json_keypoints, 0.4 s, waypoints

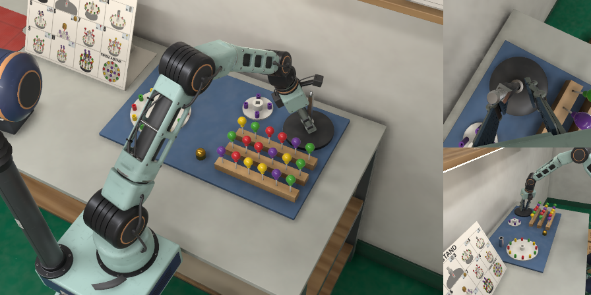R 648 -184 61, 25 -26 -93, -71 -71 0, 38. Base. Camera -441 -613 1421, 51 35 -78, 50 -87 -6
{"arm": {"points": [617.4, -153.2, 172.7, 668.4, -163.4, 60.8, 627.7, -204.1, 60.8]}, "base": [0.0, 0.0, 0.000]}

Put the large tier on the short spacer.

{"arm": {"points": [618.6, -153.4, 177.9, 671.4, -160.5, 65.7, 626.5, -206.5, 65.9]}, "base": [-0.3, 0.0, 0.000]}
